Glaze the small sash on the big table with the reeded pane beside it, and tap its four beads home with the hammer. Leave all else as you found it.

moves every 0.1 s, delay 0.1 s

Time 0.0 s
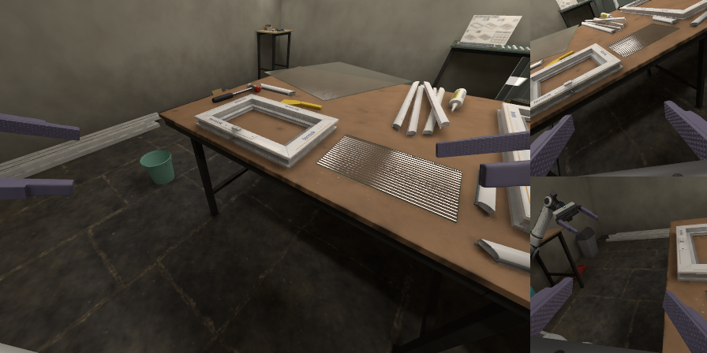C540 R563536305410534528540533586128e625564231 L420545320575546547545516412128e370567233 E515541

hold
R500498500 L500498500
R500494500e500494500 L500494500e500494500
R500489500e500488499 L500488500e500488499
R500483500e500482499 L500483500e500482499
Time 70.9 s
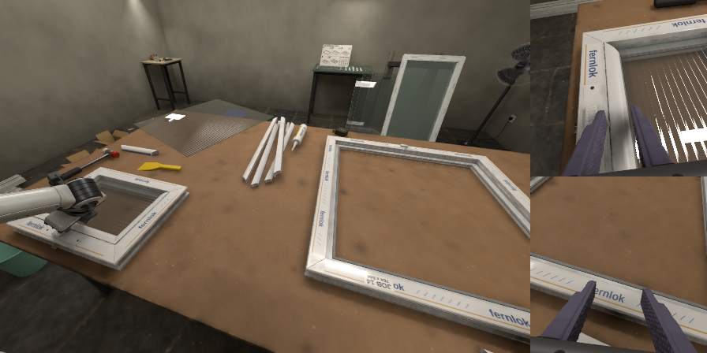C537 R641608282509571570599500487064e605584170 L343626355432570522530499595035e372544276 E517538

L500477500
L501474500500500500509
L500477499
L500483500
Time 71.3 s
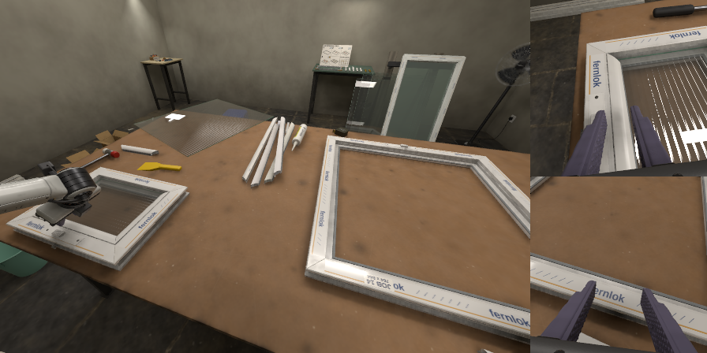C537 R641608282509571570599500487064e605584170 L343616355432570522530499595042e370541273 E517538

L499491500
hold
hold
hold
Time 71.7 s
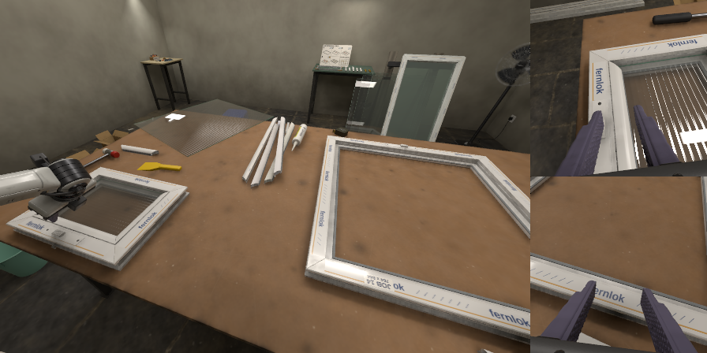C537 R641608282509571570599500487064e605584170 L343613355432570522530499595044e370540272 E517538

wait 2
E492501
E469505
E436509
E403514
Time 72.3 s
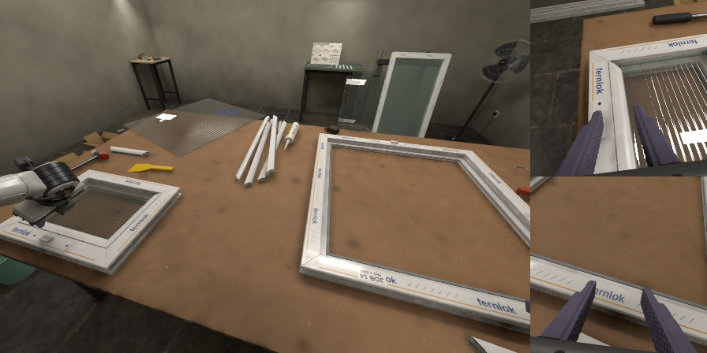C538 R634608298501571571600500498064e611584183 L330613337430570514519499598044e366540258 E511539

E381517
E373519
E383517
E408514
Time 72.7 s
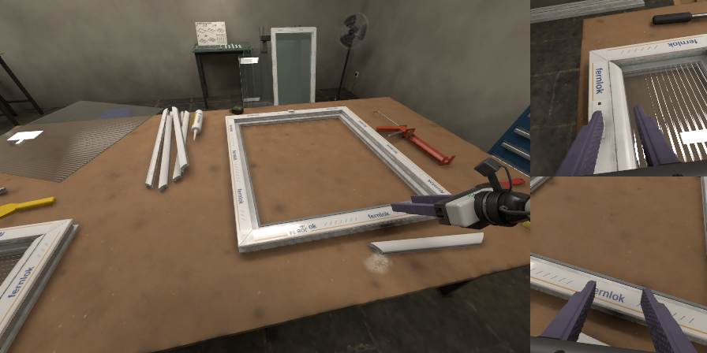C543 R575606361462571560585500553064e618582252 L298611229434570474463499593044e371538181 E478544

E443508
hold
hold
hold
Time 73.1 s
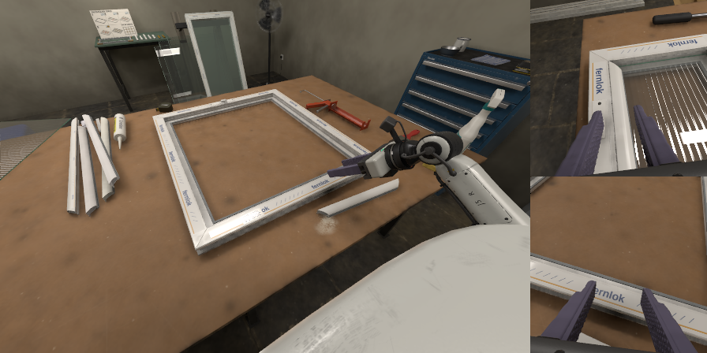C544 R556605370454571554577500564064e614582268 L300610201438570465450499587044e379537164 E470545

hold
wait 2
R504500500500507500500
R507499500500514500495
R511498500500521500500 L500500500
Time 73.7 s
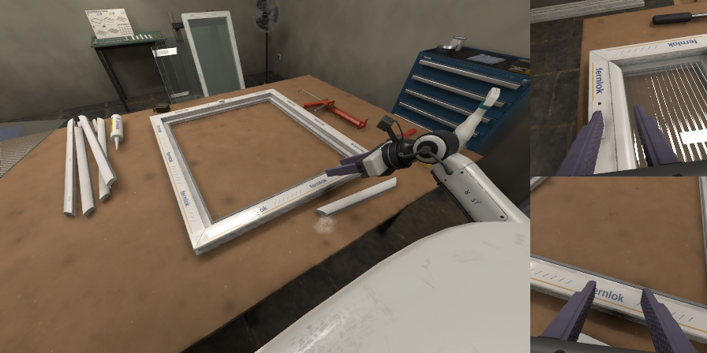C544 R557605371460571558582500557064e613583267 L300610200438570465450499587044e379537164 E470545

R514499500500527500492
R515502500500530500500
R516503500500531500496
R518505499500532500500
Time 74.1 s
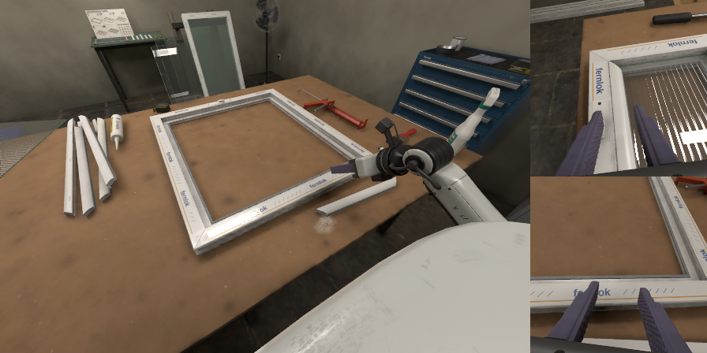C544 R562606371484571569597500523052e607589265 L300610200438570465450499587044e379537164 E470545

R517506498500532500497e489508514
R513505498500526500500e520475525
R511505498500520499500e539448533
R510506497499517500500e531446536
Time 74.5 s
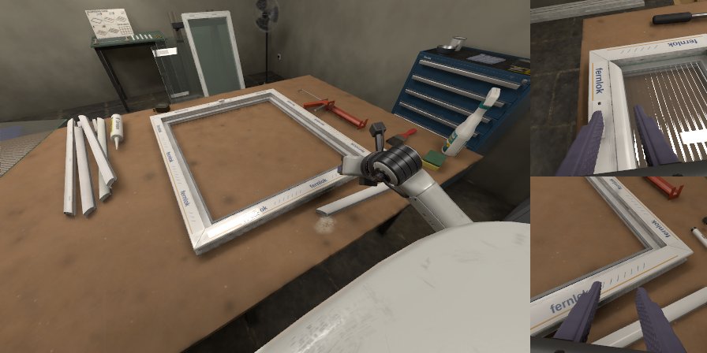C544 R569607370513570570598500481049e613581275 L300610200438570465450499587044e379537164 E470545

R510507497499519501500e515459536
R512510496500524501500e499474538
R515513495500529500500e488489537
R517515494500532500500e479502533
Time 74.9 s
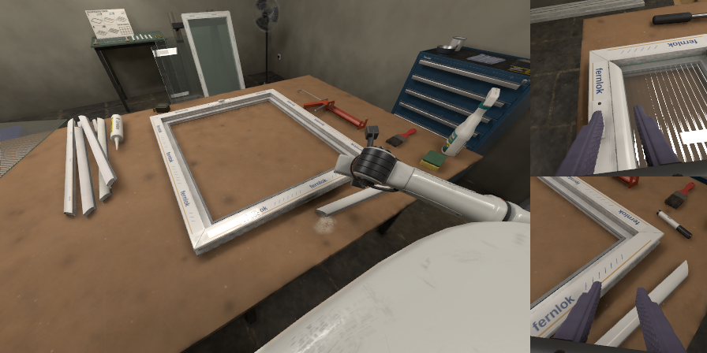C544 R574611368535570562587500451049e614569291 L300610200438570465450499587044e379537164 E470545

R515516493499532501500e476510526
R513518492499530501500e475514520
R510518493500526500500e478513515
R507514494500519500500e485506512
